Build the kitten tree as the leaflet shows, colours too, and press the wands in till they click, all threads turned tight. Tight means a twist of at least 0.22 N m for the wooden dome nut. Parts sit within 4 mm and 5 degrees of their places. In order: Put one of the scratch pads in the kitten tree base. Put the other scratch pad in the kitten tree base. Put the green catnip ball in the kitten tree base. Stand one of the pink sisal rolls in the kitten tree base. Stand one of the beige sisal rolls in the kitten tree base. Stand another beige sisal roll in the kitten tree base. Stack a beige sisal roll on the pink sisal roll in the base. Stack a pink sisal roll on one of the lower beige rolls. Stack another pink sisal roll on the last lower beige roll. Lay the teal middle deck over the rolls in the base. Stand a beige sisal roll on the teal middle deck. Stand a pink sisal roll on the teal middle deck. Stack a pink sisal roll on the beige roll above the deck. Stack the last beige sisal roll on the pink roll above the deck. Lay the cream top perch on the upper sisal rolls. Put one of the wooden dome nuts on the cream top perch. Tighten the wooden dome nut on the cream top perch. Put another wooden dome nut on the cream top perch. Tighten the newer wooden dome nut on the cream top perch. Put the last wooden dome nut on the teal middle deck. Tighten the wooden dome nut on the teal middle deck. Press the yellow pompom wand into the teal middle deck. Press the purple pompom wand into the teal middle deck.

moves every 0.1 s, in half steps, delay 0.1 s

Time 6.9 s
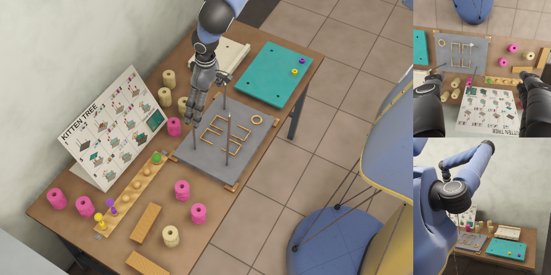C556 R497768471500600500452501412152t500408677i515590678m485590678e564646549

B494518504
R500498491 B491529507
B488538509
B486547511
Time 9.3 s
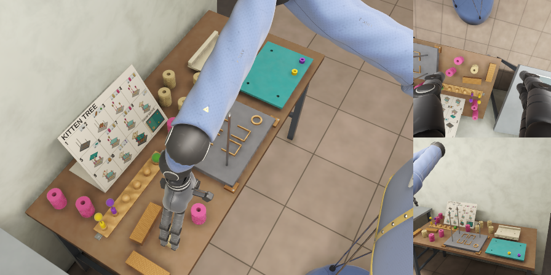C556 R481768374500600501463501407152t500408677i515590678m485590678e538646459

R492520507500492500500t500512500i500489500m500489500
R484536515500486500500i500488500m500488500
R475548521500478500500t500510499i500489499m500489499
R471556529500472500500t500508499i500490499m500490499
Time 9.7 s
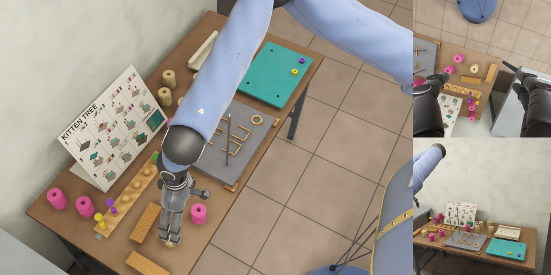C556 R478774377501600500471501404137t500419677i515579679m485579679e537649460

R471556531501472503500t500507500i500489500m500489500e490528502
R473552530501472503500t500506500i500488500m500488500e492520498
R476548529499472502500t500506500i500488500m500488500
R477548527499470502500t500507500i500488500m500488500
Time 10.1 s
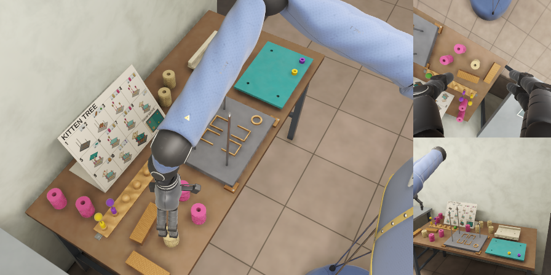C556 R472787384501600501492501400115t500428677i515565678m485565678e535654460

R477548527501470503500t500508500i500488500m500488500
R475546526502472501500t500508500i500488500m500488500
R478544525500472500500t500509500i500488500m500488500
R478544525499472502500t500509500i500495500m500495500
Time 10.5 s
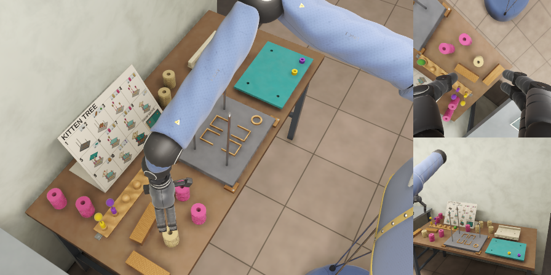C556 R466798390501600501515501401091t500437677i515551678m485551678e533660460

R479544526501472503500t500510500i500495500m500495500e492520494
R480544524501472503500t500510500e490520489
R478544523499470502500t500510500e491522491
R478544525499470502500t500506499i500494499m500494499e490528493
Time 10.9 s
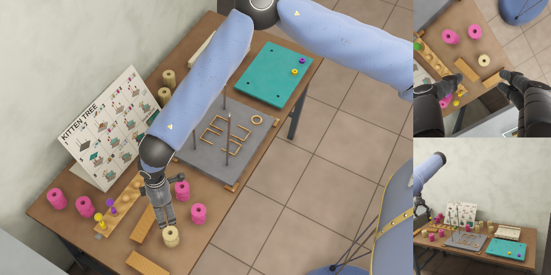C556 R461808396500600500536500407074t500449677i515545678m485545678e532664459

R478542525499472502500t500502500i500499500m500499500e489534495
R476542524501472503500t500501500i500501500m500501500e490554507
R475542526501472503500e490558507
R475544526500472500500t500501500e492562507
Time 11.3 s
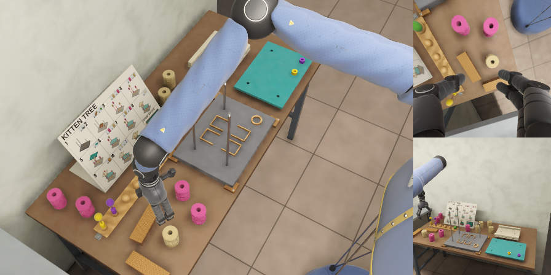C556 R456818402500600500556500417068t500453676i515544678m485544678e530671459

R471544524499472502500e490562502
R472548522501472503500e489562495
R472550522501470503500e491564496
R476556520501470503500e491562491
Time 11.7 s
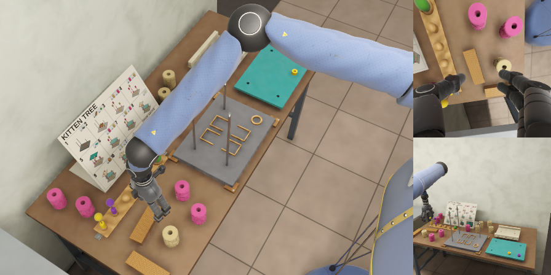C556 R449829408501600500573499432068t500454676i515544678m485544678e528683459

R478560519501472503500e491566485
R481566513501472503500e491572487
R486570511501472503500e494580489
R490562507501480503500e496574489
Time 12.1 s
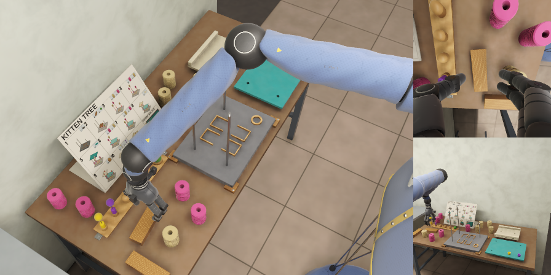C556 R445842412500600500585499448068t500454676i515544678m485544678e526697458

R495554502502488501500e497564483
R501540498500494500500e498546486
R498516499e499518488
R500508500e498514490
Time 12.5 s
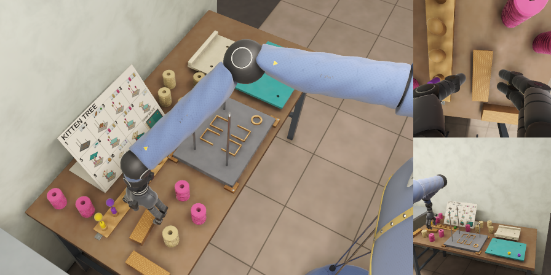C556 R443854414501600499591499458068t500454676i515544678m485544678e526709456

R503506497
hold
R501498498
hold
hold
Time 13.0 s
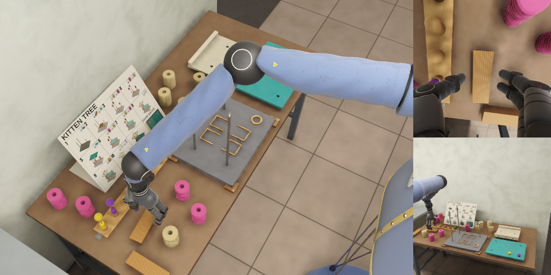C556 R443856413500600500590500457068t500454676i515544678m485544678e526710455

hold
hold
R502496496
R502494495
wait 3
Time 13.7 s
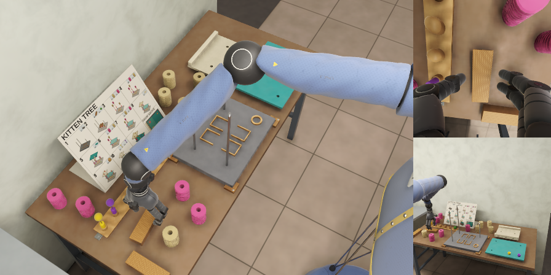C556 R443855413500600500590500457068t500454676i515544678m485544678e526709455

R501508498502498501500
R500520500
R501532498
R501538498t500504500i500496500m500496500
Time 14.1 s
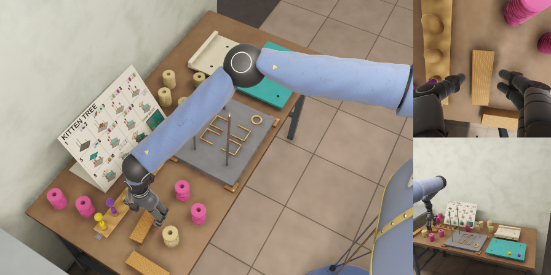C556 R443858413500600500591500458068t500454676i515544678m485544678e526711454

R502534496t500512500i500488500m500488500
R501522498t500512500e502534490
R501508498t500511500i500489500m500489500e505526498
Rt500507498i500495499m500495499e503516497
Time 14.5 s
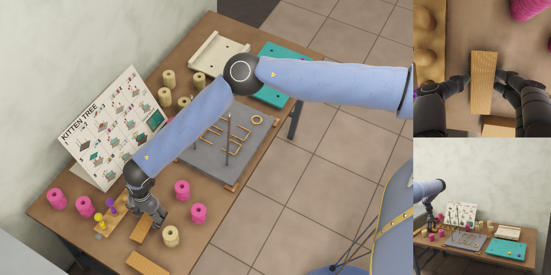C556 R443865413500600500591500458048t500464677i515535678m485535678e526717452

Rt500517495i500488497m500488497
R501498498t500527490i500481494m500481494
Rt500528490i500479494m500479494
Rt500528490i500477493m500477493
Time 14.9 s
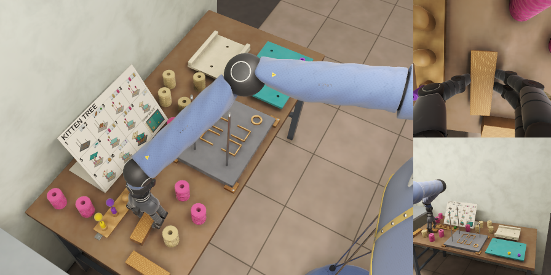C556 R443865413500600500591500458043t500467676i515533677m485533677e526718453

hold
hold
R501480498t500526491i500478494m500478494
R503460499
R513434501t500524492i500480495m500480495
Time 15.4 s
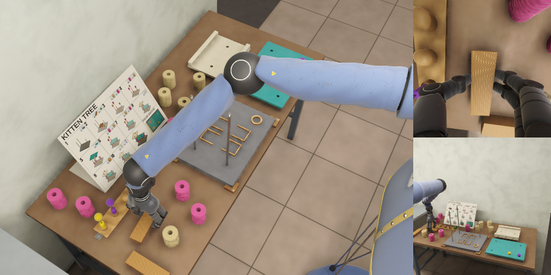C556 R443864413500600500591500458041t500468675i515532677m485532677e526718453

R528418506500502500500i500481495m500481495
R551418519500506500500t500523493i500482495
R574434525498512499500t500522493m500482495e530450580
R589450532499520497500
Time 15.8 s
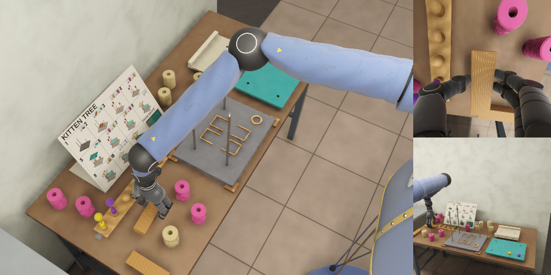C556 R451847416499600500589501455041t500468676i515532678m485532678e529705465

R593464532499524497500t500521493i500483495m500483495
R597474533499528497500
R599478534499530497500t500520494
R600482532499530497500i500484496
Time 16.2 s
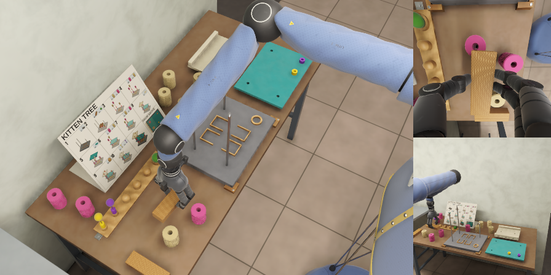C556 R471840424499600500579501439041t500468676i515532678m485532678e540698484

R601488533499530497500
R602492531499532497500
R600492531499534497500
R600492531501534498500
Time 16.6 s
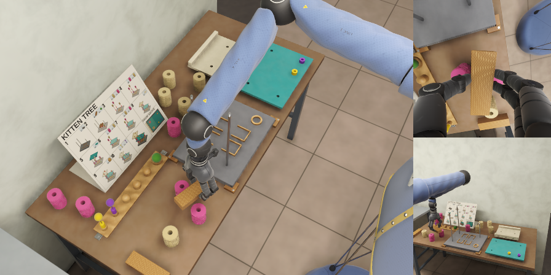C556 R493837431498600500563501422041t500468676i515532678m485532678e553698502

R600494532501534498500e556494556
R600496532499536497500m500484496e559494553
R601498535499536497500e566502557
R599500539499536497500
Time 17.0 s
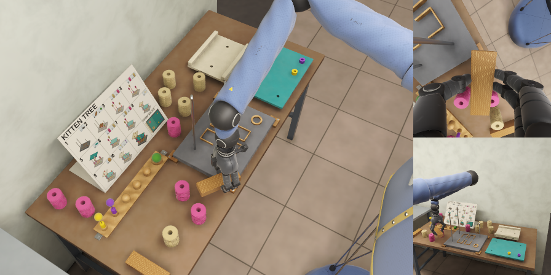C556 R515837439498600500539501408041t500468676i515532678m485532678e567697515

R595498541499536497500
R593500547501534498500
R590502554501534498500
R580502565501536498500
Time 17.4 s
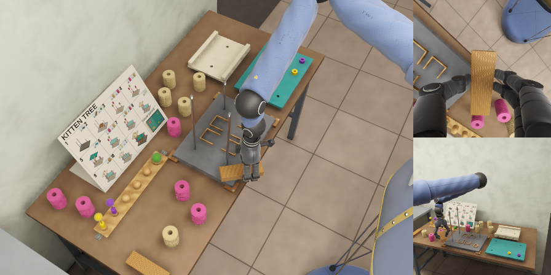C556 R536837449499600501513501401041t500468676i515532678m485532678e584700528

R565502574501534498500e598498549
R543502588500534500500e601494544
R517504598500534500500e592496535
R494506599501532498500e569500527
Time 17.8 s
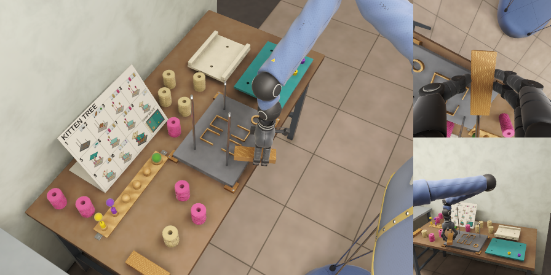C556 R547838465499600501490501401041t500468676i515532678m485532678e606699539

R473500598501530498500e547494517
R461506594500530500500e533498511
R454508591502528501500
R449512587502526501500
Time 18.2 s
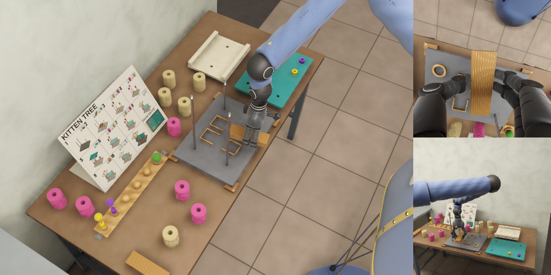C556 R542840489500600500464500407041t500468676i515532678m485532678e617699543

R447518581502524501500
R453532569502518501500
R460540554502512501500e476524491
R473534530502506501500e479518493
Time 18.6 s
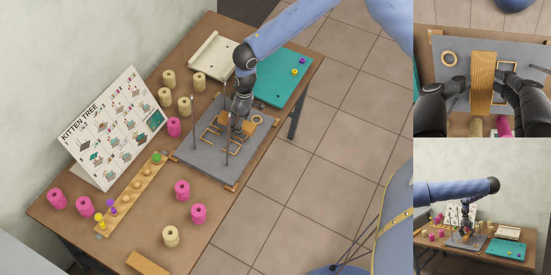C556 R531846506500600500449500414041t500468676i515532678m485532678e616702542

R490524507t500519494e485514495
R501514498
R501502498
R502500496
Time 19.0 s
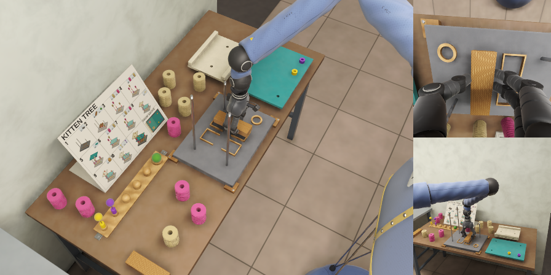C556 R528851509500600501448501415041t500468676i515532678m485532678e613705541

R502502496502500501500
hold
hold
hold
R498496499495500506500
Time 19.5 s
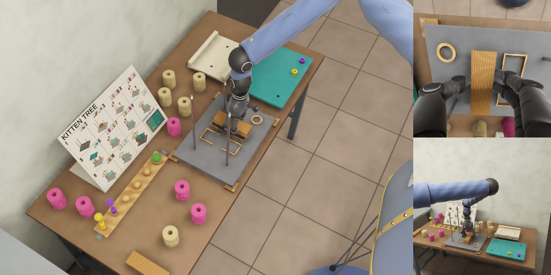C556 R528852509500600501448501415041t500468676i515532678m485532678e612705541

R497496503491500511500
R497498507488500517500
R494500508485500519500
R496506509488500517500
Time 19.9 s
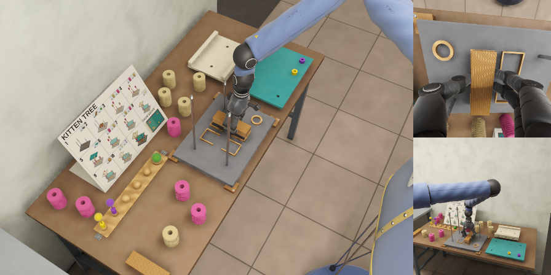C556 R527852510493600495448492415041t500468676i515532678m485532678e620706543

R498510505492500512500
R500512500495500506500
R504512500
R509506500
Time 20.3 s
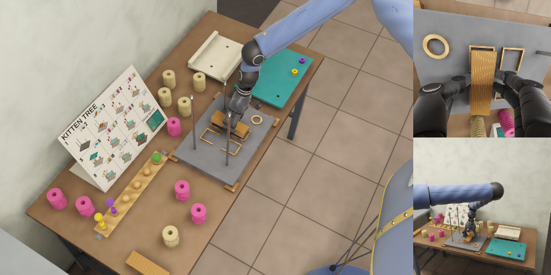C556 R526855511485598488449482416041t500468676i515532678m485532678e627709545

R512502499503500499500
R506500496508500493500
R499502493510500487500
R494506493514500484500
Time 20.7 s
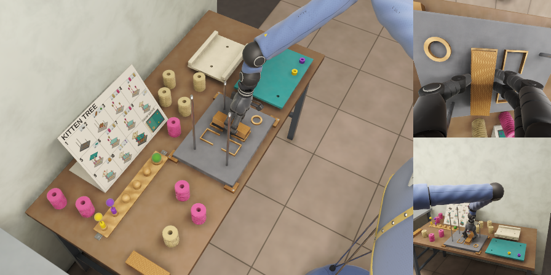C556 R528856511486599490449485415041t500468676i515532678m485532678e626710545

R494506493514500484500e432498480
R494504493509500489500e442494482
R496502494506500492500e462502487
R498500495505500494500
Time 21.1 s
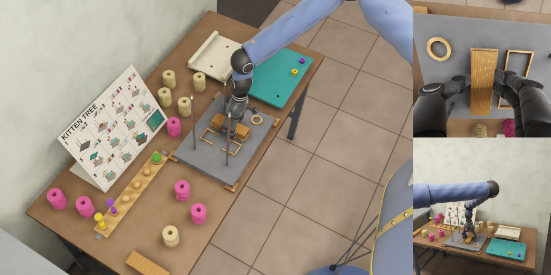C556 R526858511496600499448497415041t500468676i515532678m485532678e613708541

R497498497
hold
R501498498
hold
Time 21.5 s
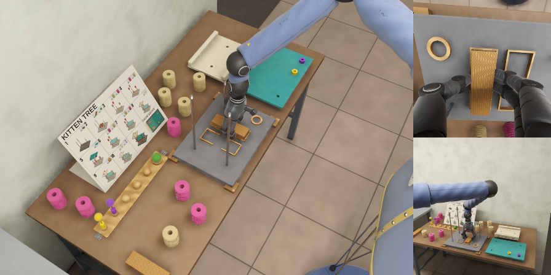C556 R526859510499600501448500415041t500468676i515532678m485532678e610709540

hold
Rt500509498i500492498m500492498
Rt500501500i500499500m500499500
Rt500499500i500501500m500501500
Rt500498500i500503500m500503500
Rt500497500i500504500m500504500
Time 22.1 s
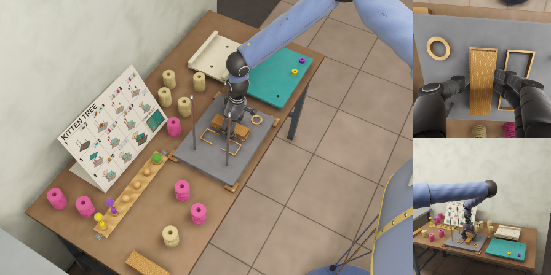C556 R526859510499600501448500415045t500465676i515533678m485533678e610709540

Rt500494500i500507500m500507500
Rt500493500
Rt500495500
Rt500498500
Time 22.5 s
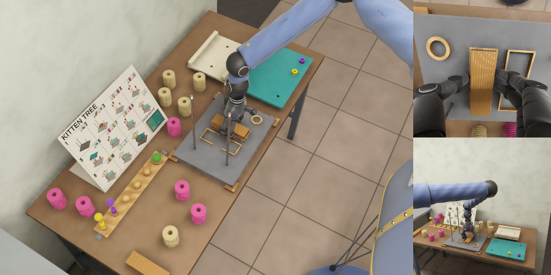C556 R526859510499600501448500415058t500459676i515539678m485540678e610709540

hold
R501488498
R501472498
R502448496t500496500i500504500m500504500
R500424496
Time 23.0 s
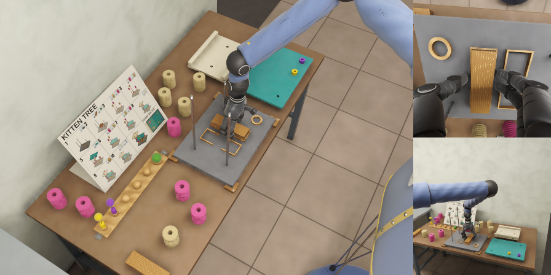C556 R526856510499600501448500415060t500458676i515540678m485540678e611708540

R495406487e506452505
R488400477
R482400468
R473404457
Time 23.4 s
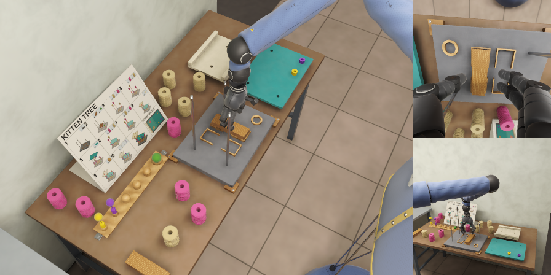C556 R525838508498600501448500415067t500455676i515544678m485544678e614698542

R466410445e463458485
R461418436e452460480
R457426430e442466473
R456436427
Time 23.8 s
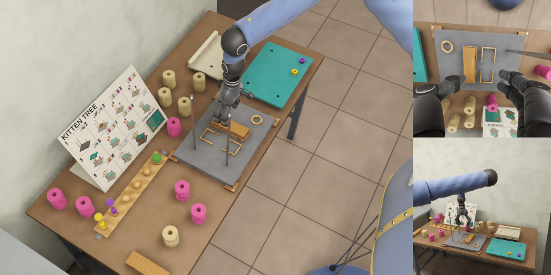C556 R519821499498600501448500415067t500454676i515544678m485544678e608689539

R453442421
R450448418
R451460414e426482460
R449468409e422478453
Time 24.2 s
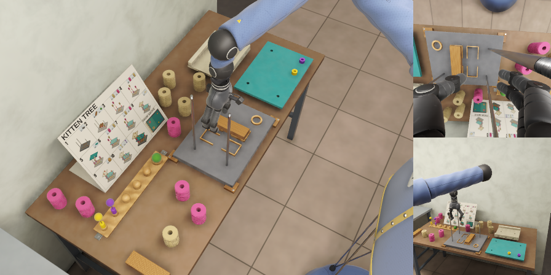C556 R507806481499600501448500415067t500454676i515544678m485544678e595684533

R448480408e417462442
R449492409e416470438
R449502409500500500500e423494443
R452516408498500499500e425518444
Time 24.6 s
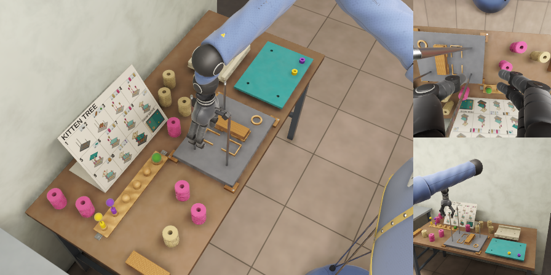C556 R495802461499600501448501415067t500454676i515544678m485544678e576676520

R454524409e425530442
R455532411e430532442
R457538412e434534441
R459542413e436536438
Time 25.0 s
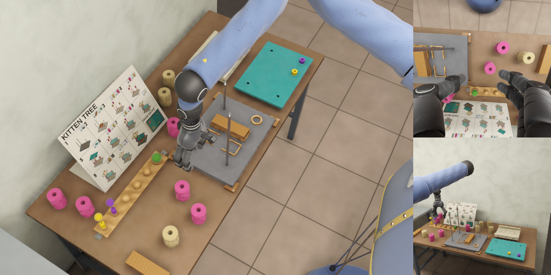C556 R485808442500600501448501415067t500454676i515544678m485544678e560680507

R459542413
R459544413
R458542415
R458542415e447538428
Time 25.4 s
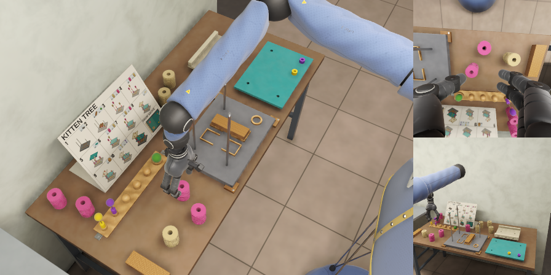C556 R475818423500600501448501415067t500454676i515544678m485544678e545688491

R457540412e448538421
R457538412e451542416
R457534412
R457538412
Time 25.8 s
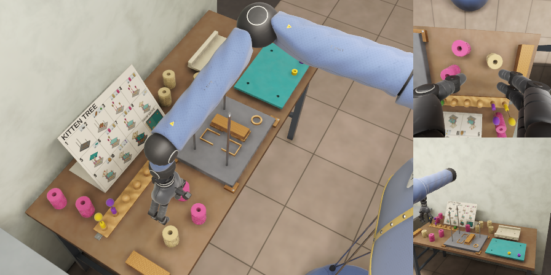C556 R465827404501600501448501415067t500454676i515544678m485544678e534696474

R456538414e460540409
R457540412e462536401
R457542412
R457548416499500502500
